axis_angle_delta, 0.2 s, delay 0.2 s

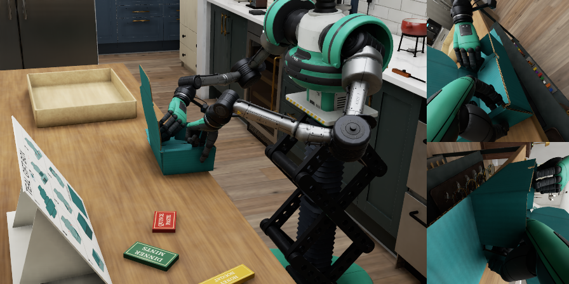R 521 -117 879, 73 2 -68, -3 100 0, 0, tips 15 37 125, 21 52 126, 4 53 125, -13 53 122, -27 55 109. L 462 108 902, 22 0 -98, -5 100 -1, 19, tips 15 -30 124, 24 -64 126, 6 -64 126, -10 -40 67, -22 -39 59. Base. Camera 930 1478 1552, -32 -87 -39, -94 34 2

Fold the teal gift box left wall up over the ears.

right position: 0.0 0.0 0.1; rotation: 0.03 -0.05 -1.00 0.4; gripper: 0.0; thumb: 0.1 0.7 -0.2; index: 0.0 -0.3 -0.1; middle: 0.0 -0.1 0.0; ring: 0.1 -0.4 -0.1; little: 0.0 0.0 0.0
left position: 0.0 0.0 -0.7; rotation: -0.95 0.30 0.03 1.5; gripper: 0.2; thumb: 0.1 -0.5 -0.1; index: 0.0 0.2 0.0; middle: 0.0 0.2 -0.1; ring: 0.0 0.0 -0.2; little: 0.1 0.0 -0.1
base: 0.0 0.0 0.0
